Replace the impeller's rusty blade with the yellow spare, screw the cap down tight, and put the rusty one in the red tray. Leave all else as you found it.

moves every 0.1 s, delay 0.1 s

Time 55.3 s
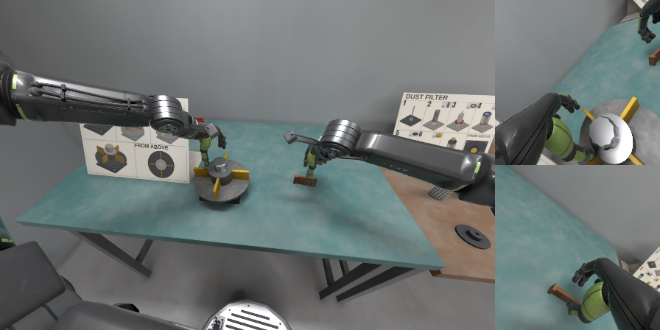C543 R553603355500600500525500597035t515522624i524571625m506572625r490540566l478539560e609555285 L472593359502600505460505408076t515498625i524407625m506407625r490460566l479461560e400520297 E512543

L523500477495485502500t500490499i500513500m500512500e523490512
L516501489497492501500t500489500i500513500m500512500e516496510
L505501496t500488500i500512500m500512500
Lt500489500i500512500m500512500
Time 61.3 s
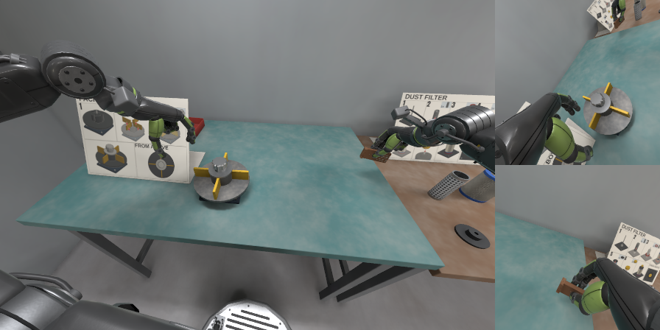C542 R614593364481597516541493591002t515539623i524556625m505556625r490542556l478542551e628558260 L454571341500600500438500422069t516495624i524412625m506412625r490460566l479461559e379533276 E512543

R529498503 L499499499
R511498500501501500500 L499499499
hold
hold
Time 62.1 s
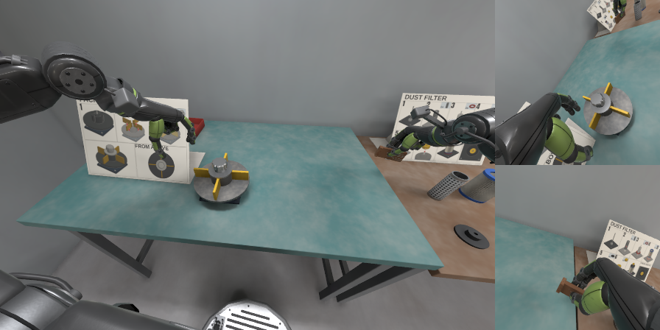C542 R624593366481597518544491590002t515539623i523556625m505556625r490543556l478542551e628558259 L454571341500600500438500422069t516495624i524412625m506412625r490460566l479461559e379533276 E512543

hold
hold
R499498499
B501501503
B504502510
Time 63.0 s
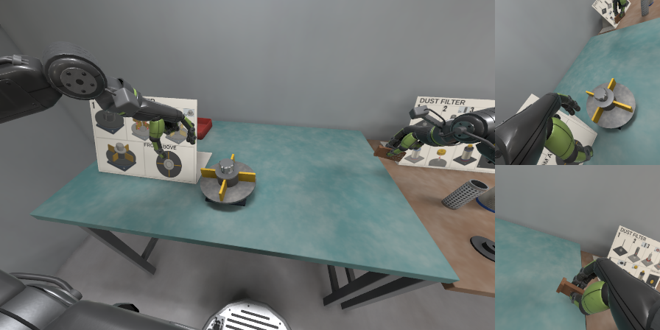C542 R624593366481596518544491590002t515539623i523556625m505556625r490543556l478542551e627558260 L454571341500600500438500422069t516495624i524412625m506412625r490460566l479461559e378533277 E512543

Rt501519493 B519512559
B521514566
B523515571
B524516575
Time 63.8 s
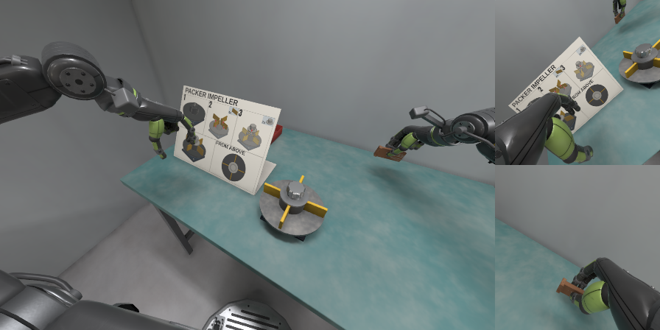C543 R624593366481597518544492590002t514538624i523556625m505556625r490543556l478542551e628558259 L454571341500600500438500422069t516495624i524412625m506412625r490460566l479461559e378533276 E512543

B525517577
B523515572
B522514567
B520513560
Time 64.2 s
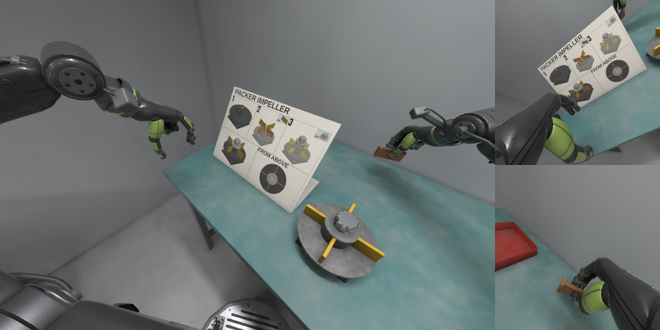C543 R624593366481597518544492590002t514538624i523556625m505556625r490543556l478542551e628558259 L454571341500600500438500422069t516495624i524412625m506412625r490460566l479461559e379534276 E512543

B517511552
B514509543
B511507534
B508505523
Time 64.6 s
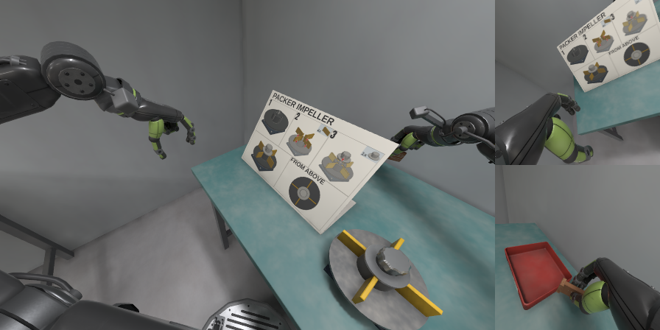C543 R624593366482597518544492590002t514538624i523556625m505556625r490543556l478542551e628558259 L454571341500600500438500422069t516495624i524412625m506412625r490460566l479461559e379534275 E512543

B504502513
hold
hold
hold
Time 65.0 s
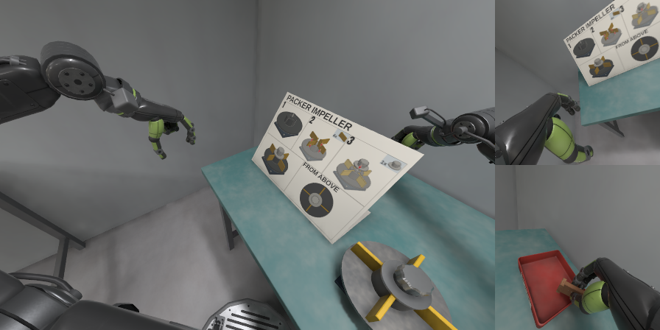C543 R624593366482597518544492590002t514538624i523556625m505556625r490543556l478542551e628558259 L454571341500600500438500422069t516495624i524412625m506412625r490460566l479461559e379534275 E512543

hold
hold
hold
hold
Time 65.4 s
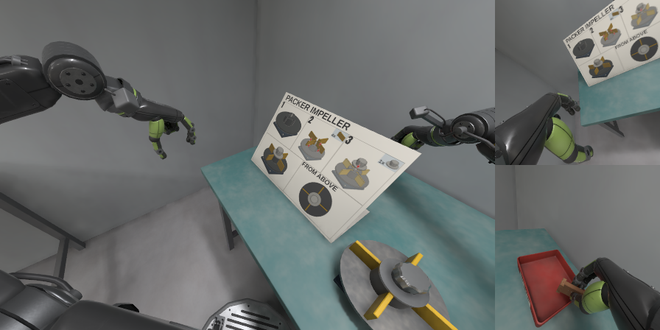C542 R624593366481597518544491590002t514538624i523556625m505556625r490543556l478542551e628558260 L454571341500600500438500422069t516495624i524412625m506412625r490460566l479461559e379533276 E512543

hold
Rt502519492i499490496
hold
R497500505500499500500
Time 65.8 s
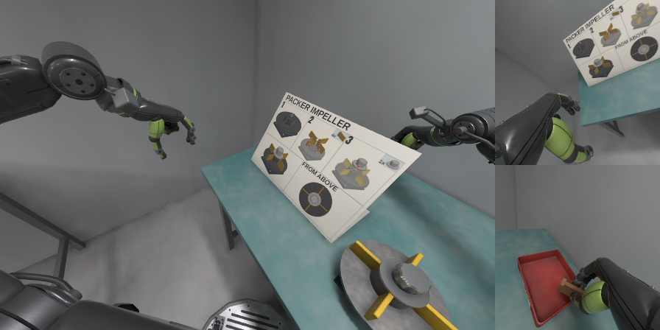C542 R624593366481597518544491590002t514538624i523556625m505556625r490543556l478542551e628558260 L454571341500600500438500422069t516495624i524412625m506412625r490460566l479461559e379533276 E512543

R493504517500498499500
R489511527500497499500
R487518531500496499500
R489524525501497499500
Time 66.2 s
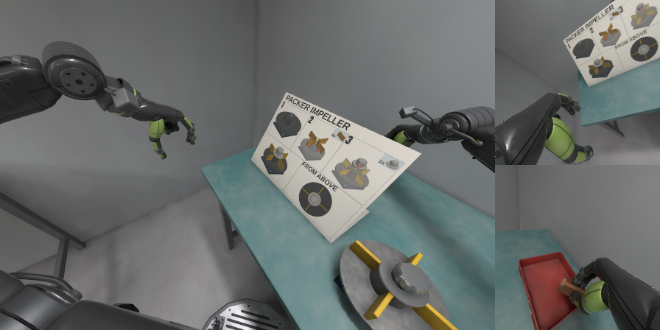C542 R621596373482597517541491591002t515538624i524556625m505556625r490543556l478542551e624559266 L454571341500600500438500422069t516495624i524412625m506412625r490460566l479461559e379533276 E512543

R494530513
R499531503
R500526498
R500519498
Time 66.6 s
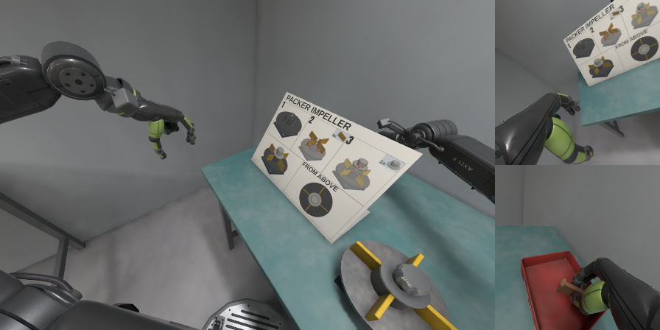C543 R618608380482597517538491592002t515538624i524556625m505556625r490543556l478542551e620564272 L454571341500600500438500422069t516495624i524412625m506412625r490460566l479461559e379534276 E512543

R500515499
R500511499t501511496i499495498m500494497
Rt500501500i500499500m500499500
R500499499t500498500i500502500m500502500
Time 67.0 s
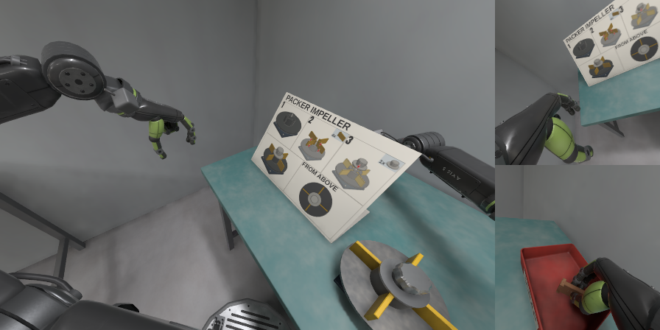C543 R618616380482597518539490592003t514538624i524556625m505556625r490543556l478542551e619568273 L454571341500600500438500422069t516495624i524412625m506412625r490460566l479461559e379534276 E512543

Rt500496500i500504500m500504500
Rt500491500i500510500m500509500r500499502l500499501
Rt500485500i500515500m500514500r500500504l501498503
Rt500488500i500511500r500499503l501498506
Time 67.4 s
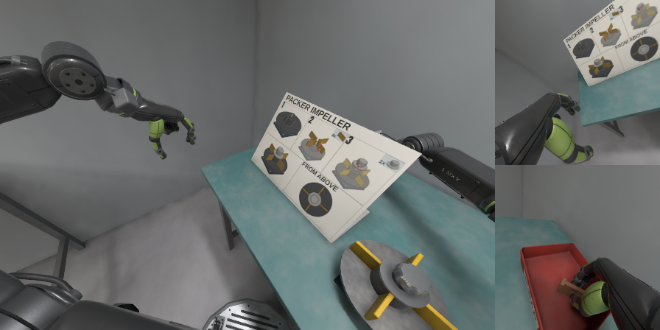C543 R619616380482597518539490592012t514534624i524561625m505561625r490542556l478542551e620568273 L454571341500600500438500422069t516495624i524412625m506412625r490460566l479461559e379534276 E512543

Rm501506500r500498506l500500504
Rm501502500l500499503
Rr500499505l500500502
Rr500500502
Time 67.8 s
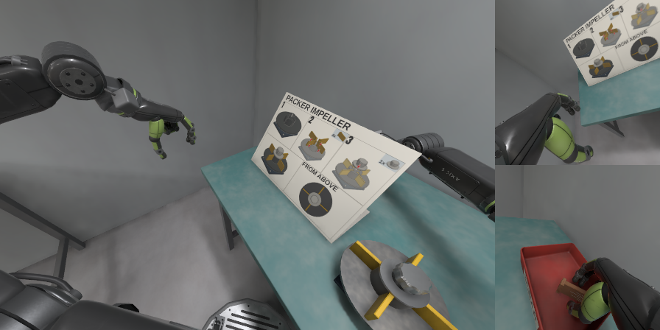C543 R619616380482597518539490592034t514522624i524572625m506572625r490540563l478540556e620568273 L454571341500600500438500422069t516495624i524412625m506412625r490460566l479461559e379534276 E512543

Rr500500502l500500502
hold
hold
Rl501500501
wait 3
R501489499
R501477498
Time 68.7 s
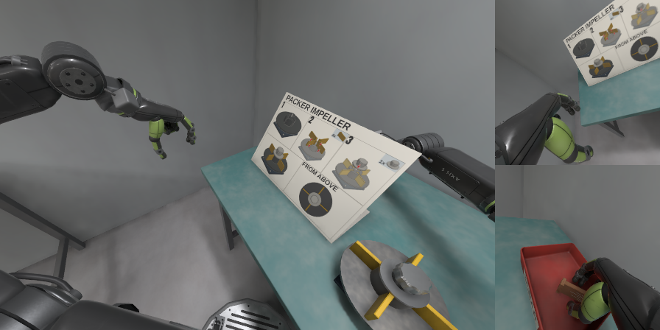C543 R619616380482597518539490592035t514521624i524572625m506572625r490540566l479539560e620568273 L454571341500600500438500422069t516495624i524412625m506412625r490460566l479461559e379534276 E512543

R500464497
R501457494
R506458481500503500500
R511464466500506500500
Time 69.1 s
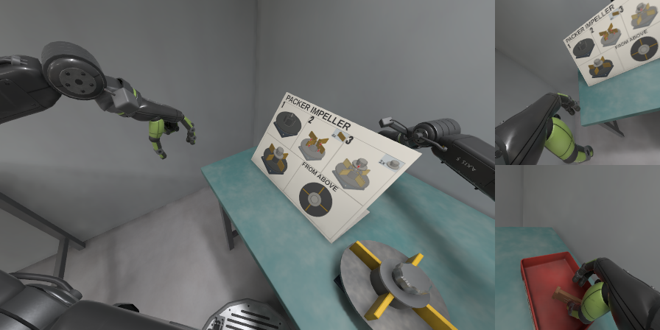C543 R619603379482597518539490592035t514522624i524572625m506572625r490540566l479539560e621562271 L454571341500600500438500422069t516495624i524412625m506412625r490460566l479461559e379534276 E512543

R517470454500507500500
R518475448499508500500
R518478447499509500500
R517480451500508500500
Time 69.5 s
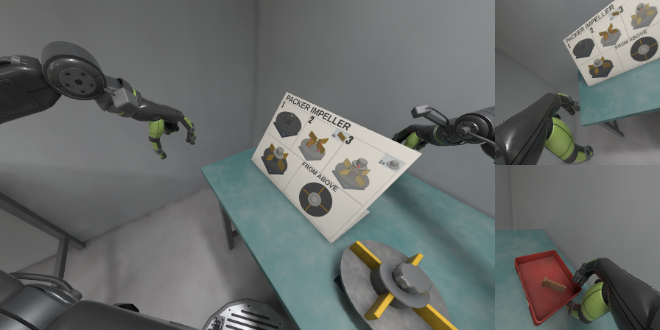C542 R625589361484597520548490587035t514522624i524572625m506572625r490540566l479539560e630557255 L454571341500600500438500422069t516495624i524412625m506412625r490460566l479461559e379534276 E512543

R513483460500506500500
R509488472499504500500
R504494486
R501498495
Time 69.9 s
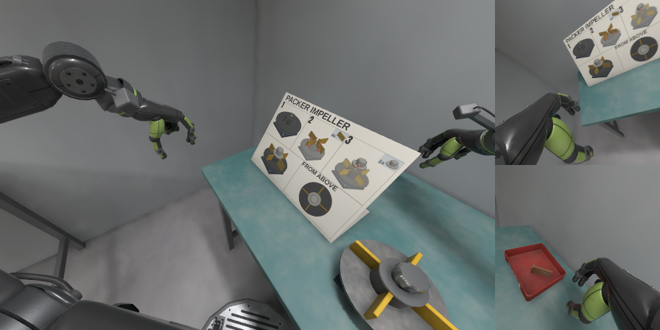C542 R631583345487597521556490582035t514522624i524572625m506572625r490540566l479539560e634556241 L454571341500600500438500422069t516495624i524412625m506412625r490460566l479461559e379533277 E512543

hold
hold
hold
hold
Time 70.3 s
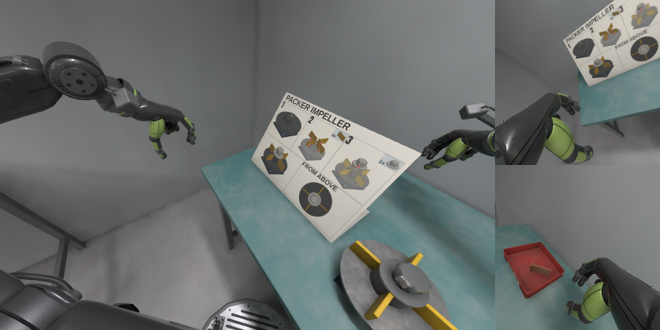C542 R632582344487597521556490582035t514522624i524572625m506572625r490540566l479539560e634556239 L454571341500600500438500422069t516495624i524412625m506412625r490460566l479461559e379533276 E512543

hold
hold
hold
hold
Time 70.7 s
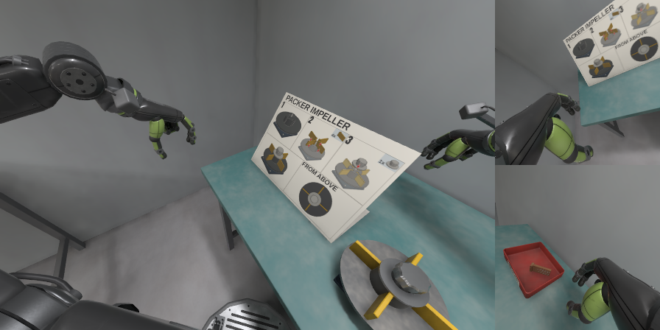C542 R632582344487597521556490582035t514522624i524572625m506572625r490540566l479539560e634556240 L454571341500600500438500422069t516495624i524412625m506412625r490460566l479461559e379533277 E512543

hold
hold
hold
hold
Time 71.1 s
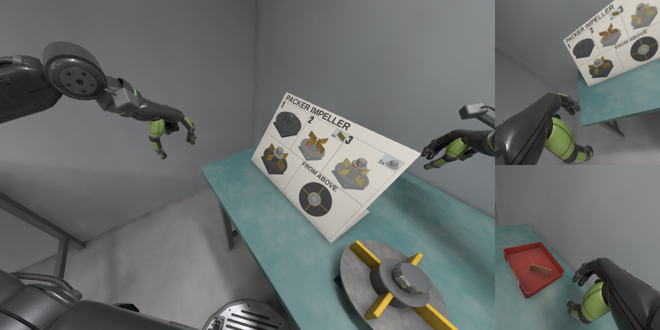C542 R632583344487597521556490582035t514522624i524572625m506572625r490540566l479539560e634556240 L454571341500600500438500422069t516495624i524412625m506412625r490460566l479461559e379533277 E512543

done
